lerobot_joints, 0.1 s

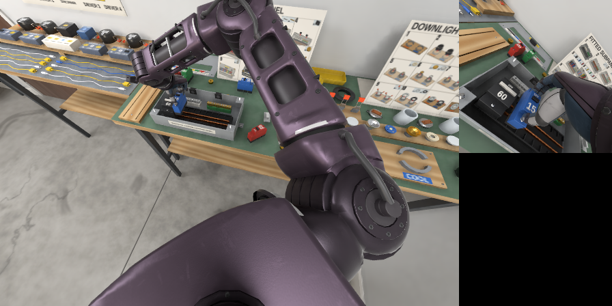R joints 106 15 -126 81 74 -73 113, 603 -94 965, 0 0 -100, 74 -67 0, 39, tips 12 12 105, 21 64 106, 5 64 106, -9 36 47, -18 35 43. Torso joints 677. Base. Camera 108 -33 1379, 41 -23 -88, -50 -87 0
{"j1.pos": 105.6, "j2.pos": 15.1, "j3.pos": -125.7, "j4.pos": 81.3, "j5.pos": 73.6, "j6.pos": -73.0, "j7.pos": 113.1, "grip.pos": 49, "thumb_x.pos": 12.4, "thumb_y.pos": 11.9, "thumb_z.pos": 104.6, "index_x.pos": 20.6, "index_y.pos": 63.7, "index_z.pos": 105.6, "middle_x.pos": 5.4, "middle_y.pos": 64.0, "middle_z.pos": 105.6, "ring_x.pos": -8.8, "ring_y.pos": 35.8, "ring_z.pos": 46.7, "little_x.pos": -18.3, "little_y.pos": 34.8, "little_z.pos": 42.9, "t1.pos": 677.5, "forward.pos": 0.0, "left.pos": 0.0, "turn_left.pos": 0.0}

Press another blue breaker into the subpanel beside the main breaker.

{"j1.pos": 103.0, "j2.pos": 13.6, "j3.pos": -126.0, "j4.pos": 78.5, "j5.pos": 72.9, "j6.pos": -73.3, "j7.pos": 115.5, "grip.pos": 30, "thumb_x.pos": 13.5, "thumb_y.pos": 25.9, "thumb_z.pos": 102.6, "index_x.pos": 19.7, "index_y.pos": 55.4, "index_z.pos": 104.4, "middle_x.pos": 5.2, "middle_y.pos": 57.7, "middle_z.pos": 104.2, "ring_x.pos": -8.6, "ring_y.pos": 35.6, "ring_z.pos": 46.7, "little_x.pos": -17.9, "little_y.pos": 34.7, "little_z.pos": 42.9, "t1.pos": 677.5, "forward.pos": 0.0, "left.pos": 0.0, "turn_left.pos": 0.0}
